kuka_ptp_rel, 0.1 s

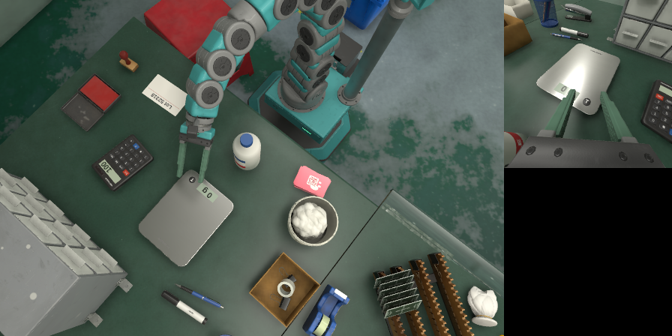R joints 12 -2 7 26 26 13 126, 590 -7 57, 72 33 -62, 42 -91 0, 48. Torso joints 188. Camera 662 265 1060, -19 -15 -97, -64 77 0

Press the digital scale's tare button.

; hold
